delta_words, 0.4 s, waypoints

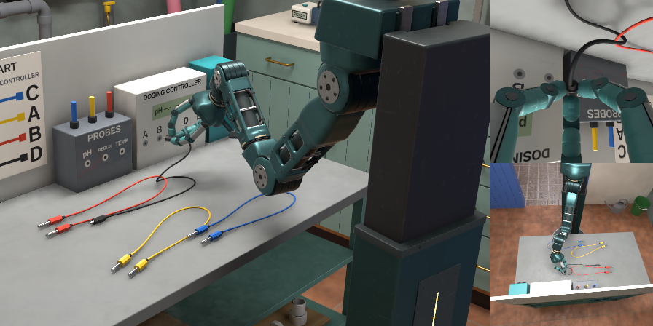R -143 732 1894, -72 68 12, -49 -37 -79, 9, tips 0 -14 152, 14 8 152, -7 4 150. Base. Camera 849, 2 39 92, 100 -4 0

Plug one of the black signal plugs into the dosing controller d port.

R right 54 up 3 away 69 cw 18 close 9t500505498i494496497m499500500 B500500500
